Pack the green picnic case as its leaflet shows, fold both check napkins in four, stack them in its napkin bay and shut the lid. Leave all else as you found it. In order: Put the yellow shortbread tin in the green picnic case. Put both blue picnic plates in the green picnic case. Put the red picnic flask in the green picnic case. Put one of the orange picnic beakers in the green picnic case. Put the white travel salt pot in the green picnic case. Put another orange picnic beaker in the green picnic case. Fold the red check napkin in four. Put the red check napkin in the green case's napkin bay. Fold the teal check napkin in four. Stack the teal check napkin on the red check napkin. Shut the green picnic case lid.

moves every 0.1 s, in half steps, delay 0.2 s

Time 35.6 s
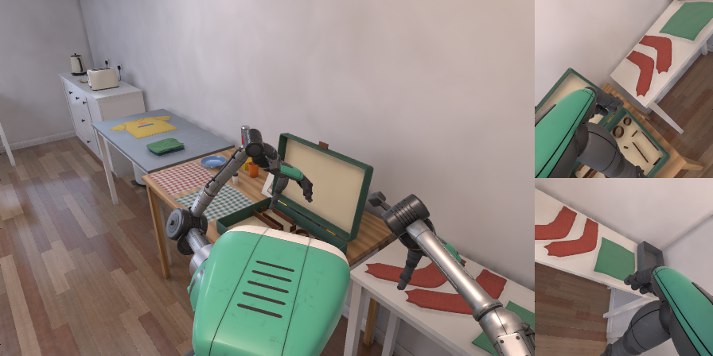C528 R583641395500600500593500537096t515488623i521606624m504606625r487607622l472604602e579612303 L517640472500600500407500463096t515512623i521394624m504394625r487393622l472396602e440657465

hold
L508484498500496500500
L520460495499488498500
L533436490498480496500
L544422485496474497500
L556428477496472497500e585438523
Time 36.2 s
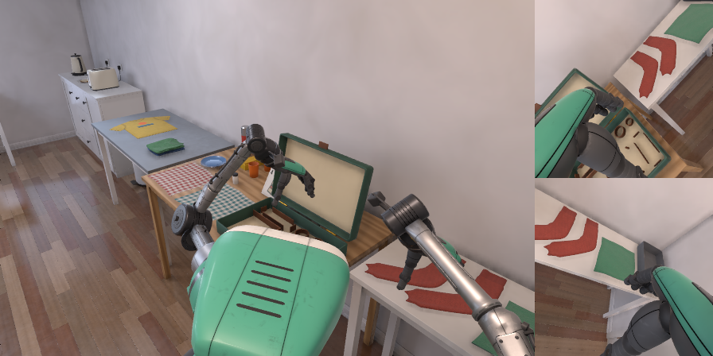C528 R583641395500600500593500537096t515488623i521606624m504606625r487607622l472604602e579612303 L519635472501600499409500458096t515512623i521394624m504394625r487393622l472396602e444654467

L568446467498470496500e570434511
L573484462498470496500e546448502
L571532468498470496500
L567568478496470495500
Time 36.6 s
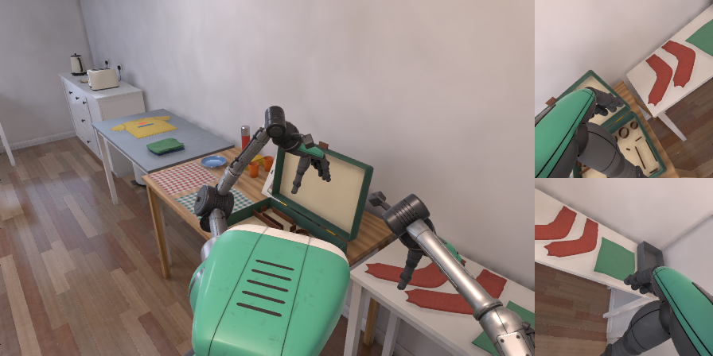C528 R583642395500600500593500537096t515488623i521606624m504606625r487607622l472604602e579612303 L532622467503600497420501440096t515512623i521394624m504394625r487393622l472396602e460642473

L558584487496470495500
L553590494496470495500
L550592498497472495500
L547592500497472495500
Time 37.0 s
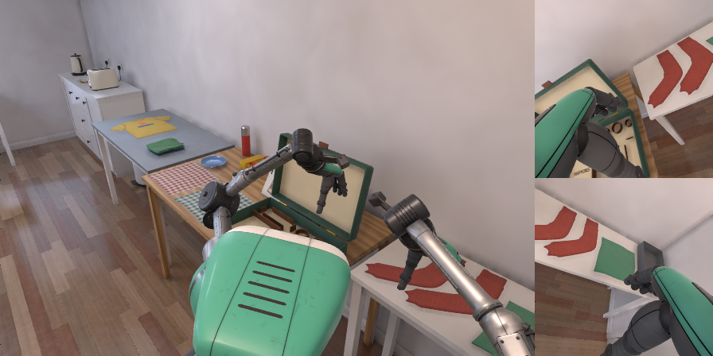C528 R583641395500600500593500537096t515488623i521606624m504606625r487607622l472604602e579612303 L546636462506600496435501424096t515512623i521394624m504394625r487393622l472396602e464640473

L546594502496470495500
L547594506496470497500
L548594508496472497500
L544586508497474495500
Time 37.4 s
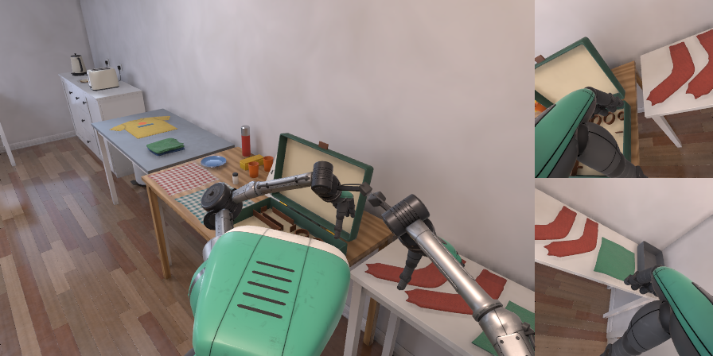C528 R583641395500600500593500537096t515488623i521606624m504606625r487607622l472604602e579612304 L556656463510599495453501412096t515512623i521394624m504394625r487393622l472396602e466642474

L537574507498476496500
L524550504499482498500e518486500
L512522501499492498500e506488499
Le500498500
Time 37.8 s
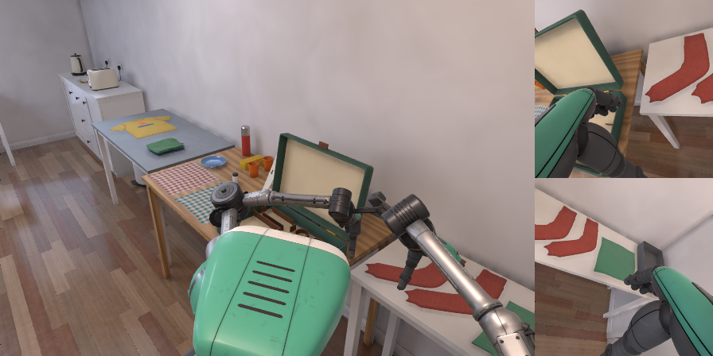C528 R583641395500600500593500537096t515488623i521606624m504606625r487607622l472604602e579612304 L564672464513599496468500405096t515512623i521394624m504394625r487393622l472396602e472642475

L498500501
hold
hold
hold
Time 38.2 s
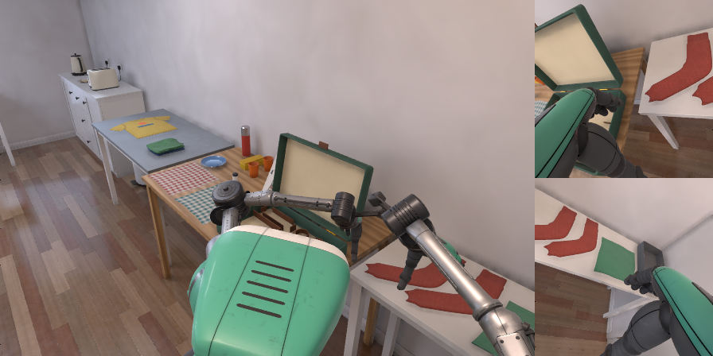C528 R583641395500600500593500537096t515488623i521606624m504606625r487607622l472604602e579612303 L565675465514599496472500404096t515512623i521394624m504394625r487393622l472396602e473641474

Li501500500r500508501l500501501
Li502500500m501500500r500538496l502520507
Li502500500m502500500r502563471l505552498
Lr502553450l507562471
Lr502526452l505541452
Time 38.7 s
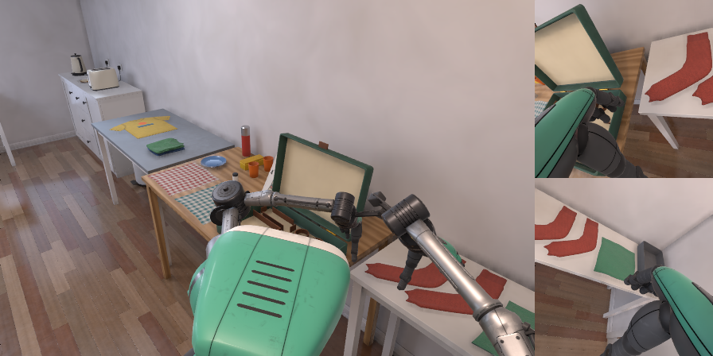C528 R583641395500600500593500537096t515488623i521606624m504606625r487607622l472604602e579612303 L565675465513599496472500404096t515512623i522395624m504394625r487407623l472401605e473641474

Lr501504473l502514462
Ll500500483
hold
Lr500500499l500499498
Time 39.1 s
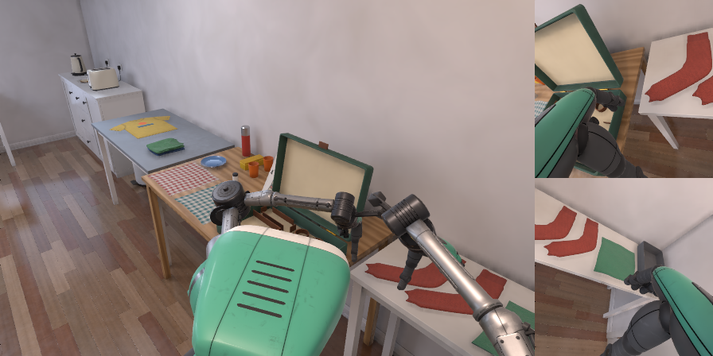C528 R583641395500600500593500537096t515488623i521606624m504606625r487607622l472604602e579612303 L565675465513599496472500404096t515512623i523394624m506394625r490460569l478462565e473641474

Ri501500500r500492501l500499501 Lr500500499l501499499
Ri502500500m501500500r500462496l502480507 Ll501499499
Rm502500500r502437471l505448498
Rm502500500r502447450l507438471
Ri501500500r502474452l505459452
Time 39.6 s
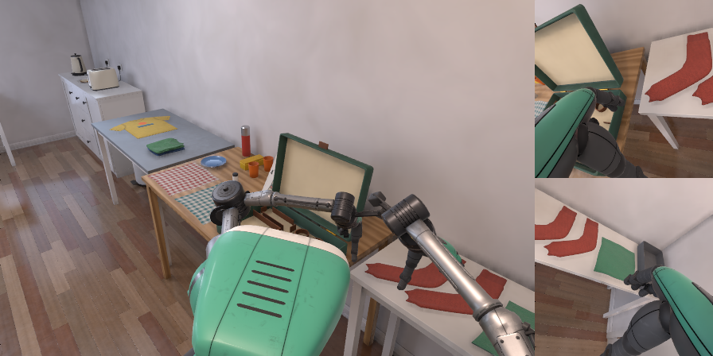C528 R583641395500600500593500537096t515488623i522605624m504606625r487593623l472599605e579612303 L565675465513599496472500404096t515512623i523394624m506394625r490460566l479461560e473641474

Rr501496473l502487464
Rl500500483
hold
R500504500r500500499l500501497 L500504500
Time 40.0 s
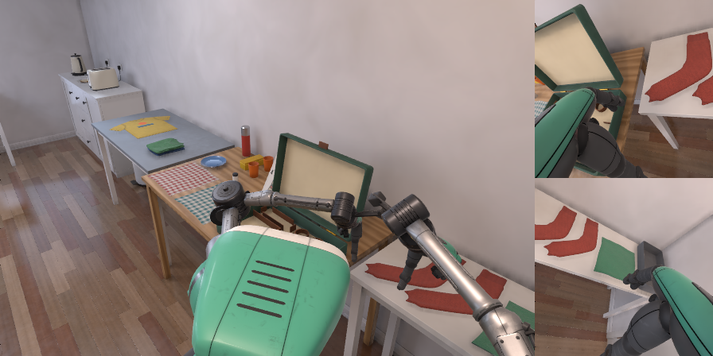C528 R583641395500600500593500537096t515488623i524605624m506606625r490540569l478538565e579612303 L565675465513599496472500404096t515512623i523394624m506394625r490460566l479461560e473641474

R502516499r500500499l501500498e512526505 L502516499e499500498
R503532501l501500499e520550510 L502532499e499508498
R505548502499500503500e524564513 L503546501499500503500e500524500
R505554502e523564511 L503556501e501534502
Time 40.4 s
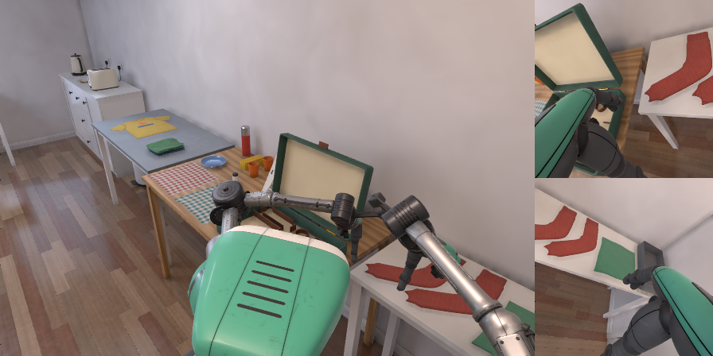C528 R583643395500600500593500537096t515488623i524605624m506606625r490540567l478539560e580614304 L565676465513599496472500404096t515512623i523394624m506394625r490460566l479461560e473641474

R503554501e522562509 L502554499e501538502
R500548500e520560510 L500548500e502544504
R497542499e519556511 L499542498e504548503
R499544498e520558513 L500546500e503550505
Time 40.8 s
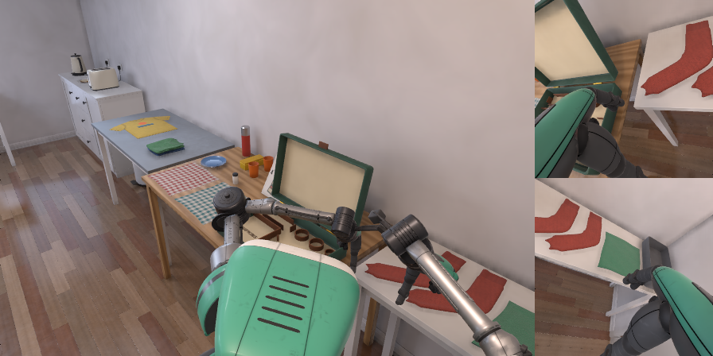C528 R584654396498600500593502537096t515488623i524605624m506606625r490540566l479539560e585627306 L566688465512599496472499404096t515512623i523394624m506394625r490460566l479461560e473647474

R500542500e520556513 L500542500e503550505
R500538500e517550512 L500536500e502548504
R497538499e517552512 L497538499e502550504
R495538498e518554514 L497538499e502554504
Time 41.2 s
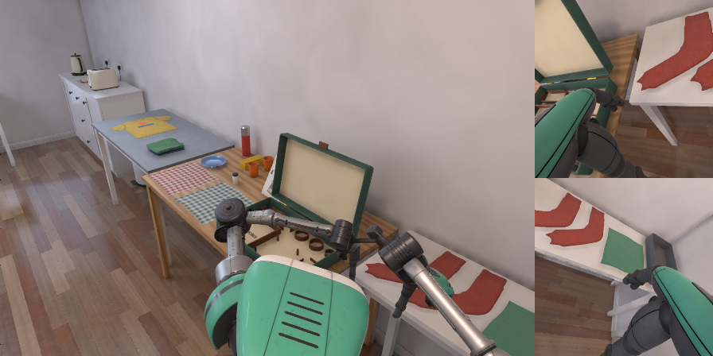C528 R584663395498600500593501537096t515488623i524605624m506606625r490540566l479539560e589640308 L566696465512599496472499404096t515512623i523394624m506394625r490460566l479461560e474658475

R495528498499500498500e515550517 L497528499e504554503
R495512498501500497500e509532514 L497512499502500499500e498530501
R496498497e504512507 L497500499e495504498
Le499492498
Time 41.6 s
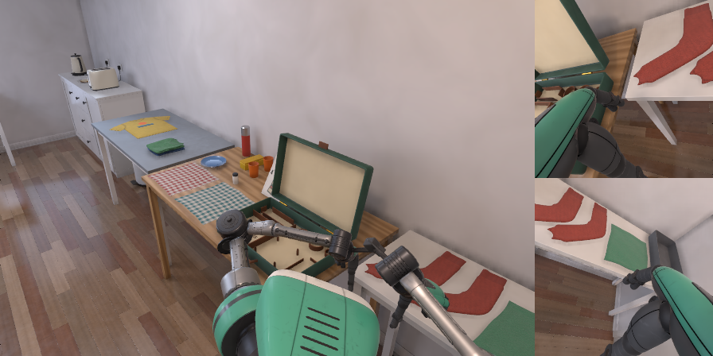C528 R584671395499600500593501537096t515488623i524605624m506606625r490540566l479539560e593650311 L566705465513599496472499404096t515512623i523394624m506394625r490460566l479461560e474669476

L496500497
hold
hold
R501502502 L512488488504514498500t500495501i500508501m500506500
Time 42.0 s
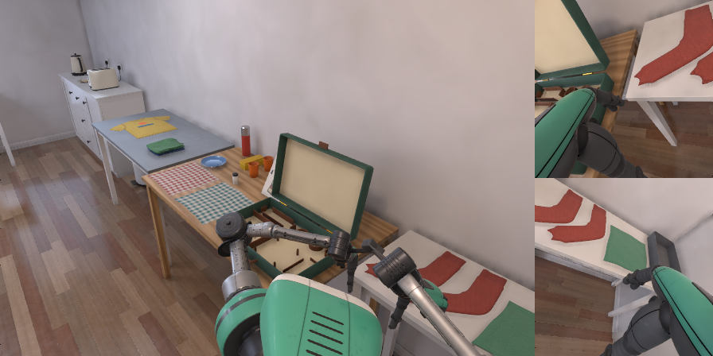C528 R583671395500600501593500537096t515488623i524605624m506606625r490540566l479539560e593652311 L565704465513599497472500404096t515512623i523394624m506394625r490460566l479461560e474670476

L518470473507528496500t500489501m500511500
L524462466510534497500t500492501i501507501m500505500
L527464464510536497500t500495500i501503500m500505500
L531468463511536495500t500492501i500505500m500504500r500500499l500500499
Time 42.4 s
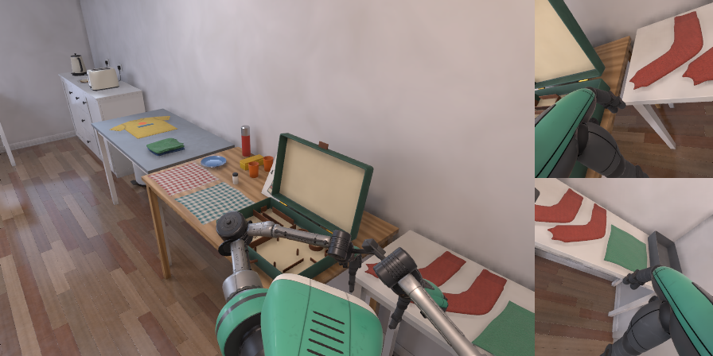C528 R583671395500600500593500537096t515488623i524605624m506606625r490540566l479539560e593652312 L567703463514599497465502406096t515509624i523400625m506397625r490460566l479461560e474668476

L532472460511538495500t500499500i500501500m500502500r500501500
L531476458510538497500m500501500r500501500
L533478457510536497500r500500501
L534482455511536495500
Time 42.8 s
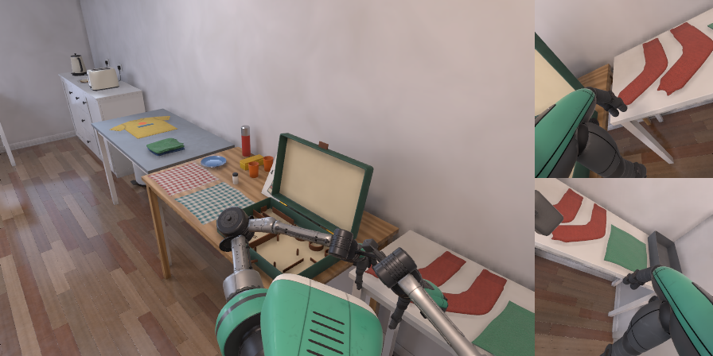C528 R583671395500600500593500537096t515488623i524605624m506606625r490540566l479539560e593652312 L574695455516599502440511421078t515499625i524406626m506405625r490460566l479461559e476662474

L534488455509538496500r500499500l500500501
L534490455509538496500
L534492457509536496500
L535492454511536495500
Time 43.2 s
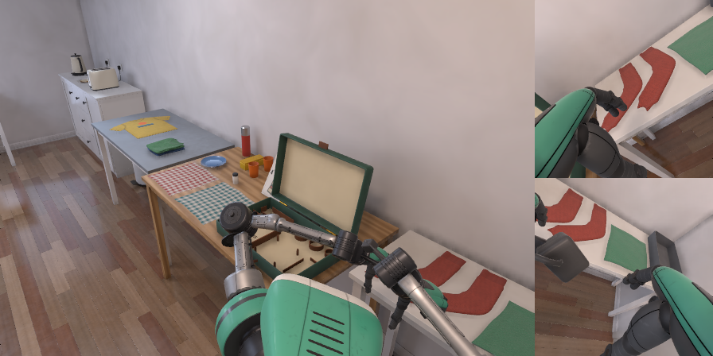C528 R583671395500600500593500537096t515488623i524605624m506606625r490540566l479539560e593652312 L581691445519598505421518441082t515501624i524404626m506405625r490460566l479461559e479657472

L535492454509538496500
L536490456509538496500
L534490457509536496500
L533488457509536496500
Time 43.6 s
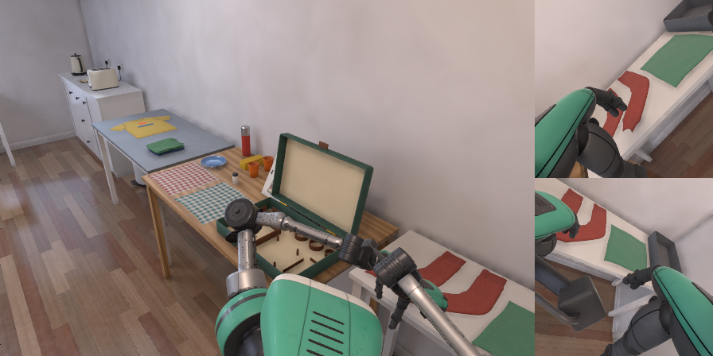C528 R583671395500600500593500537096t515488623i524605624m506606625r490540566l479539560e593652312 L589689436522597507409523466082t515501624i524404626m506405625r490460566l479461560e483653470

L528488462509532496500
L518492478505520497500
L507496492501508497500
hold
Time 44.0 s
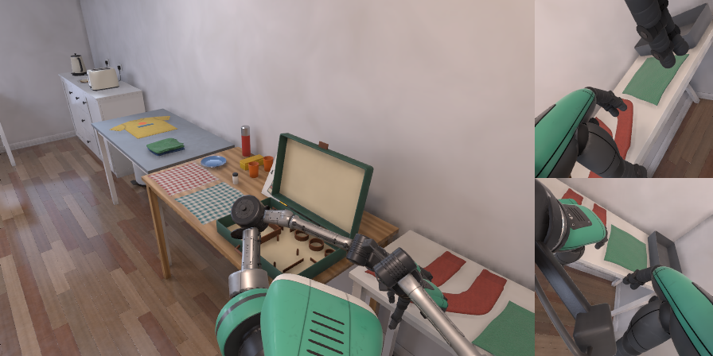C528 R583671395500600500593500537096t515488623i524605624m506606625r490540566l479539560e593652312 L595687428526596508404527489082t515501624i524404626m506405625r490460566l479461560e488649469

hold
hold
L499500503
L497498512500498500500
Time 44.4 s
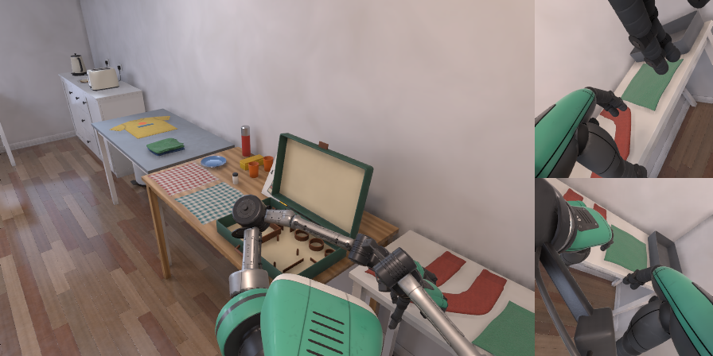C528 R583671395500600500593500537096t515488623i524605624m506606625r490540566l479539560e593652312 L597686426528596508404528495082t515501624i524404626m506405625r490460566l479461560e488649469

L493494528502494499500
L490490543503492501500e478508504
L486488554503490501500e468506502
L482486564502490499500e462512503
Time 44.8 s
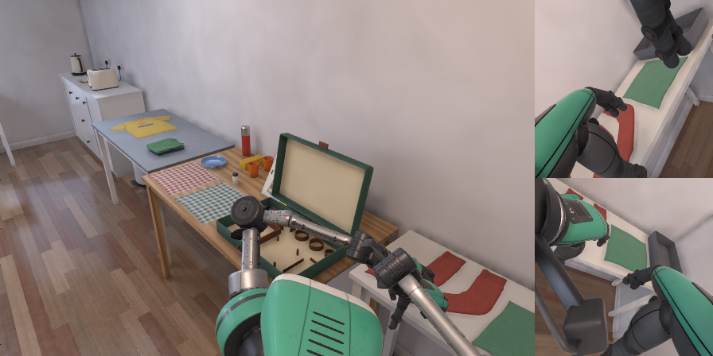C528 R583671395499600500593500537096t515488623i524605624m506606625r490540566l479539560e593652312 L596685430528596509404529493082t515501624i524404626m506405625r490460566l479461560e487650469

L475486572502488499500e456520506
L471488577501488502500e454524507
L465490579499488503500e454530507
L463494580498490501500e454536507
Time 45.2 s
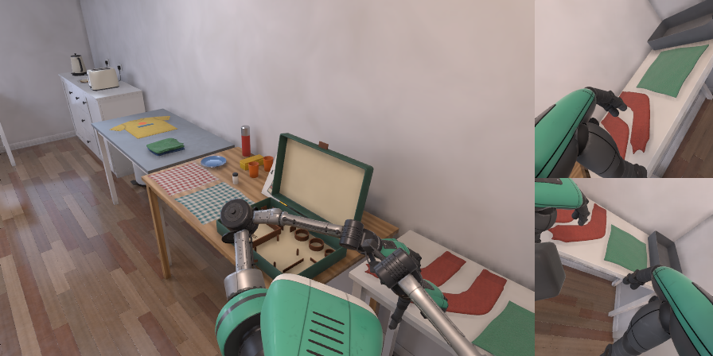C528 R583671395499600500593500537096t515488623i524605624m506606625r490540566l479539560e593652312 L592683444527595512405529486082t515501624i524404626m506405625r490460566l479461560e479653470

L463500574496492502500e457542508
L463506565495496503500e464548509
L467514556493500504500e471554510
L473520544491504504500e480556510
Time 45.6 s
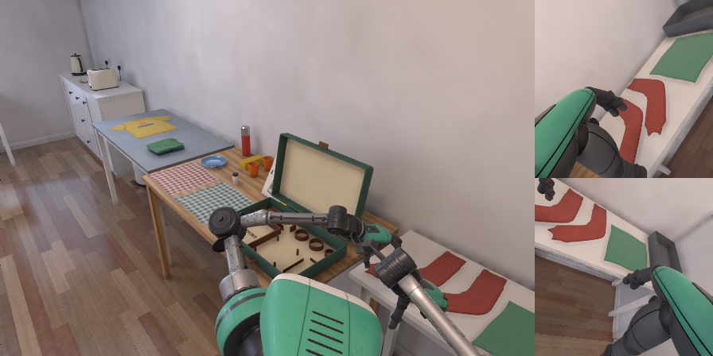C528 R583671395500600500593500537096t515488623i524605624m506606625r490540566l479539560e593652312 L585682459526596512406528479082t515501624i524404626m506405625r490460566l479461560e469661472

L479524530491510504500e490558512
L486526513490514503500e499558512
L496526500490518503500e508554512
L503528488493524504500e522550514
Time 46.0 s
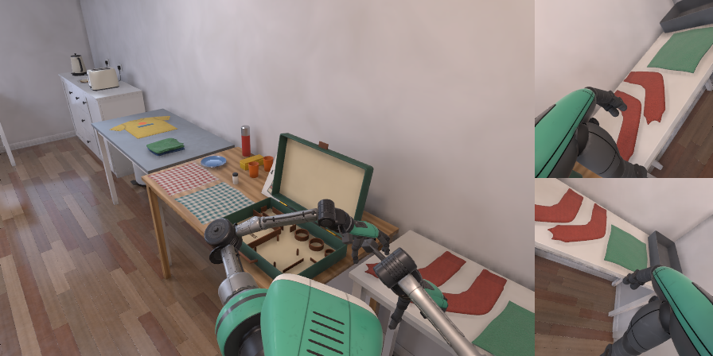C528 R583671395499600500593500537096t515488623i524605624m506606625r490540566l479539560e593652312 L578687468524597503405524482082t515501624i524404626m506405625r490460566l479461560e465674475

L511526477495528504500e529550515
Re497496499 L517520467497530504500e537542513
L518516460499530503500e539534512
L520510455503532501500e543526510
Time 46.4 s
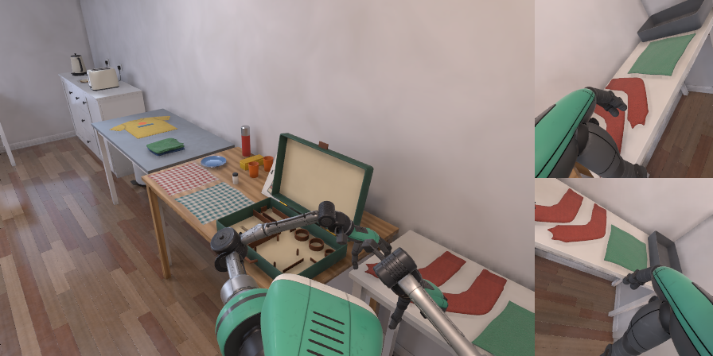C528 R583671395500600500593500537096t515488623i524605624m506606625r490540566l479539560e593652312 L580692465521598494402521498082t515501624i524404626m506405625r490460566l479461560e468685477

L522510454504530500500e544518508
L520506455504528500500e543510506
L517506456505526502500e540506505
L513504463505522502500e535500503
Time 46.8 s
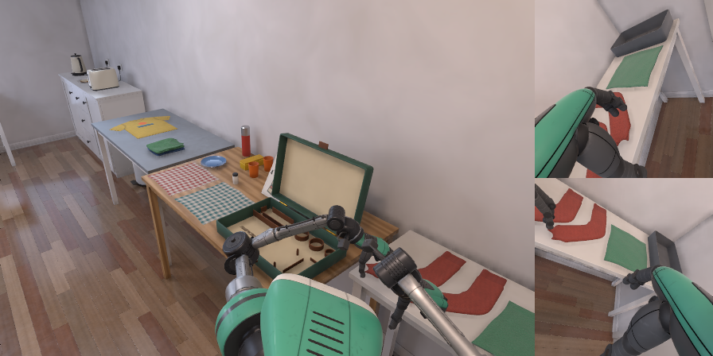C528 R583671395500600500593500537096t515488623i524605624m506606625r490540566l479539560e593652312 L584695456519598491404520520082t515501624i524404626m506405625r490460566l479461560e477691479

L512500470504518500500e528500502
L508500476504516500500e521498501
L505500482504512500500e516498501
L502498490e509498500
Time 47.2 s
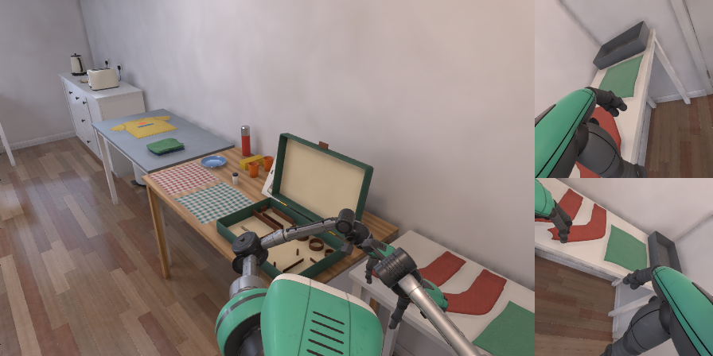C528 R583671395500600500593500537096t515488623i524605624m506606625r490540566l479539560e593652312 L587696448516598492408518535082t515501624i524404626m506405625r490460566l479461560e485691480

L500500496e500500500
hold
hold
hold
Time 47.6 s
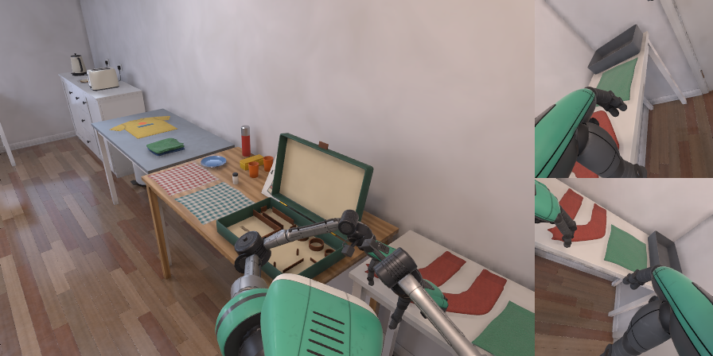C528 R583671395500600500593500537096t515488623i524605624m506606625r490540566l479539560e593652312 L587696447516598493410517539082t515501624i524404626m506405625r490460566l479461560e487691480

hold
R498500501501500502500
R495502503503500505500
R488508508506500513500e503504496
R481512511511498519500e504506494
